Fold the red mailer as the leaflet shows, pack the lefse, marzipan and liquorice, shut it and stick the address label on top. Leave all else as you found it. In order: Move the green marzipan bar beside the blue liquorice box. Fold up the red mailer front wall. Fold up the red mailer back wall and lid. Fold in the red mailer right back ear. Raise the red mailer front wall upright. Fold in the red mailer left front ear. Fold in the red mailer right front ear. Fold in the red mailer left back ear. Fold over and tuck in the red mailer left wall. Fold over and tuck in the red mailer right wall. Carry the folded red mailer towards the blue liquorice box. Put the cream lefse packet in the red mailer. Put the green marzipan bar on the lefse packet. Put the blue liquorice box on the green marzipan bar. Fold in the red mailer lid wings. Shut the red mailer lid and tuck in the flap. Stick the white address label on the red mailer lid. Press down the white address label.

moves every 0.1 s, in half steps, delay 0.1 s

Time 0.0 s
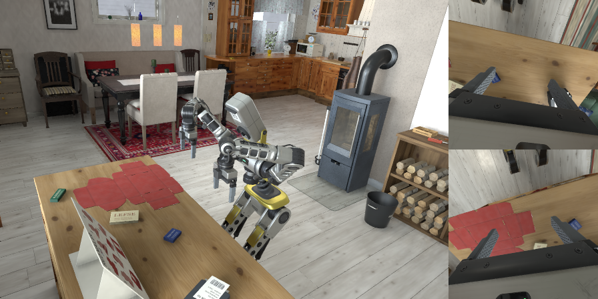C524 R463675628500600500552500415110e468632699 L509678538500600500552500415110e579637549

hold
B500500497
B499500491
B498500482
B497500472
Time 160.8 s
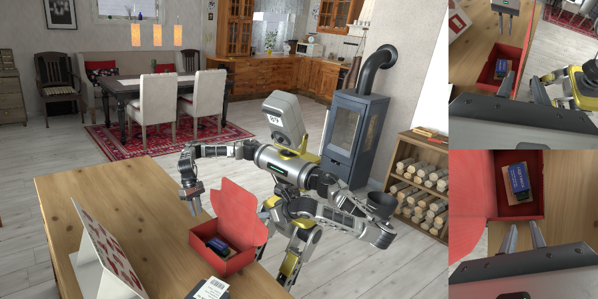C524 R480709547529592473435498424027e469671630 L548679510447557563576500565036e645671475

R425500588480504480500e522502600
R444494586474504472497e526504591
R486488576466504464500e535504593
R530480557459506459500
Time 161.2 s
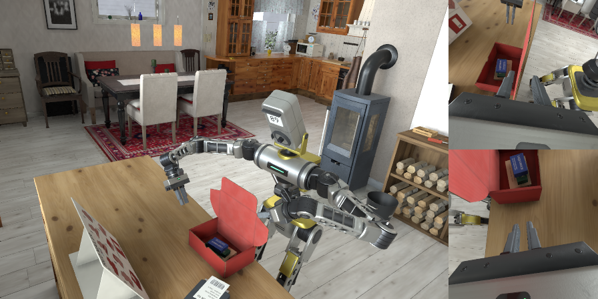C524 R466709566544579457432497427015e474672651 L548679510447557563576500565036e645671475

R561472541457506457500
R578466532457506455500
R583466531457506455500
R581466531457506455500
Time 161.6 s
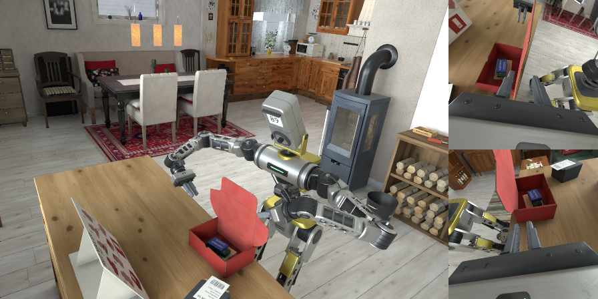C524 R480703575561544434428497431015e483671670 L548679510447557563576500565036e645671475

R581464531456506454500
R573464529459506457500
R542476518475504474500
R513492506490502490500
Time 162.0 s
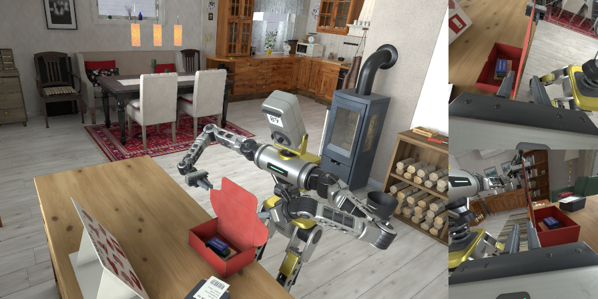C524 R496696581564503424424500436015e492664680 L548679510447557563576500565036e645671475

hold
R500500500
R505498495 L496504503500500500494
R522498465502500498500 L477522519502500498500
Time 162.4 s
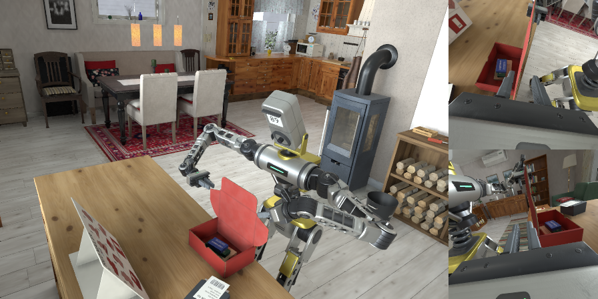C524 R497695581564500423423500436015e492664681 L548679510447557563576500565034e645671475

R539498437505500495500 L455542539503502495492
R529498451 L443556554503502495500
L448554559
R500500500 L471534540
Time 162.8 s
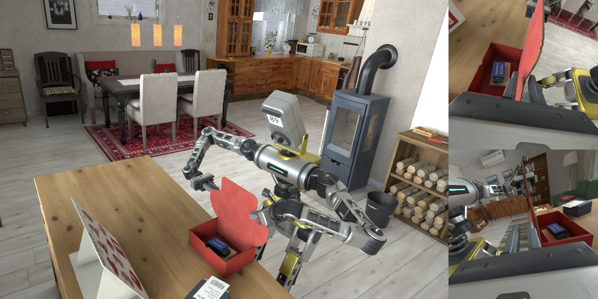C524 R502695572564500423423503436015e489668678 L538688518450558564577496564022e636675473

L491512514
hold
L500500500500500500478
hold
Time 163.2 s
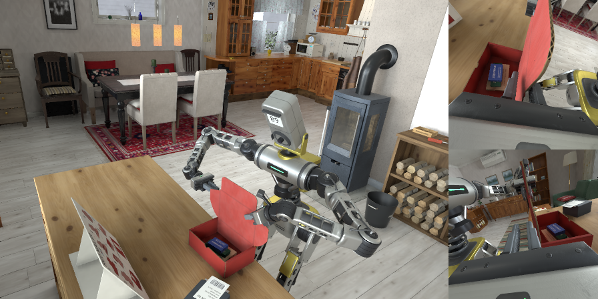C524 R502695572564500423423503436015e489668678 L536691522449557564577497564022e632677473

hold
hold
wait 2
R500500498
R495500495
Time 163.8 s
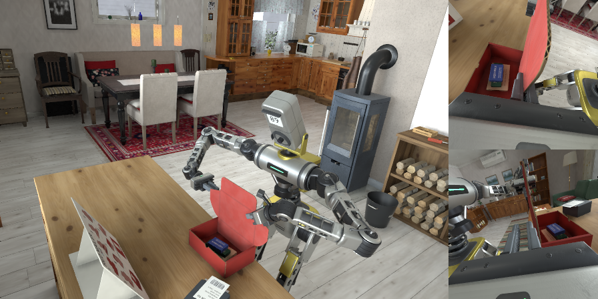C524 R502695572564500423423503436015e489668678 L535691522449558564577497564003e632677473

R487500488500500500526
R486500478
R488502468500500500538
R495502456
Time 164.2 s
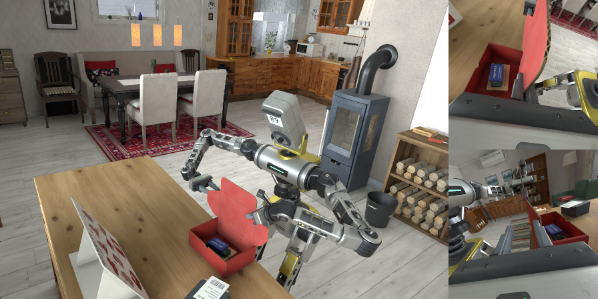C524 R500695569564500423423503436054e488670676 L535691522449558564576497565003e632677473

R504500448500500500507
R518500446
R525500448e479518465
R527500450e481520463
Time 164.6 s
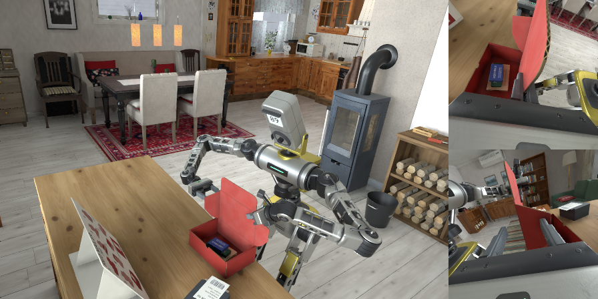C524 R501695558564500423423503436067e483676669 L536691522449558564577497564003e632677473

R525500450500500500485e483522463
R524500459
R526500468500500500475
R528500476
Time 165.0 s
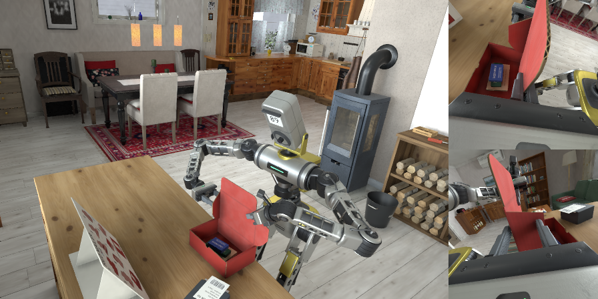C524 R507695549564500423423504436040e480680662 L536691522449558564577497564003e632677473

R525500481500500500485
R526500489
R523500493500500500490
R520500500500500500479
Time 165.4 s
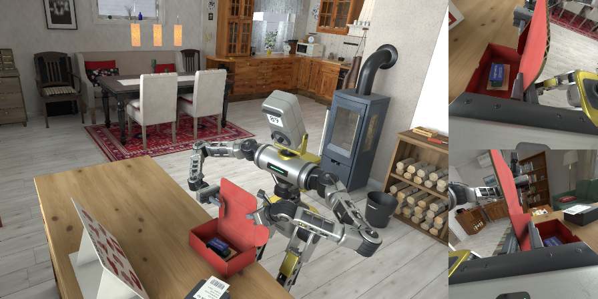C524 R512695546564500424424504436013e479682659 L535691521448558563576497565003e633677473

R515500505
R511500504
hold
hold
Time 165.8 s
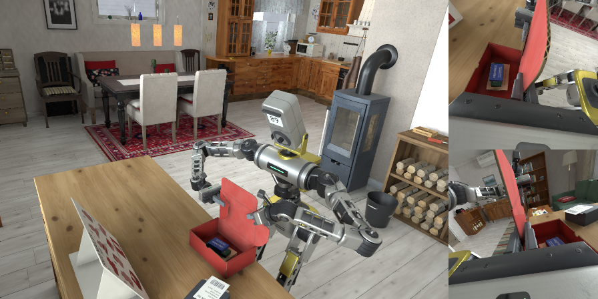C524 R514695546563500423423503437008e479682660 L536691522449558564577497564003e632677473

hold
L500496500500500500513
L505492495
L521474473
L539456452
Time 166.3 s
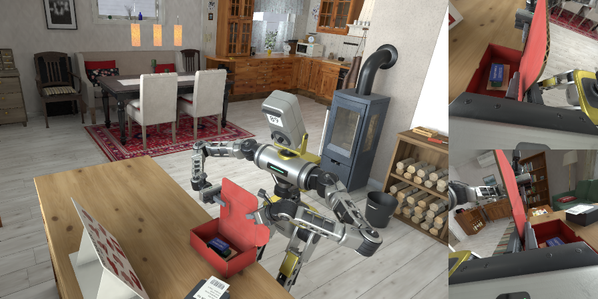C524 R514695546564500423423503436008e479682660 L537690521449558564577497564016e633677473

L552450451
L556458463502500502500
L554484485510500508500
L547512503520500517500
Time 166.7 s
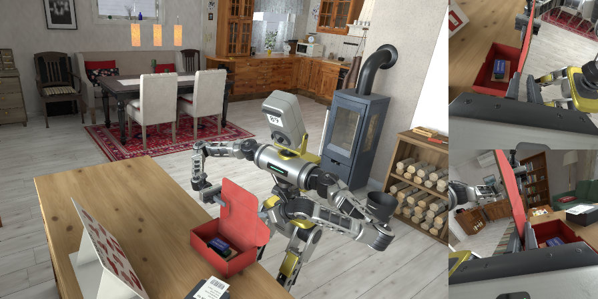C524 R515695546564500423423503436008e479682660 L548680511448556564576497564016e643672475

L533530500529500523500
L520536488534500526500
L516540478534500528500
L516540478532498528500
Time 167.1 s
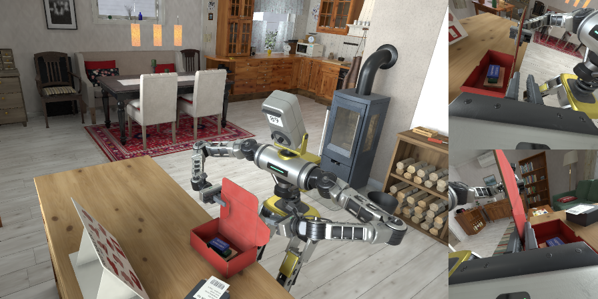C524 R515695546564500423423504436008e479682660 L554687510440531574577496564016e658671482

L518538478532498528500
L516534478532498526500
L503522483520500517500
L489508488505500507526
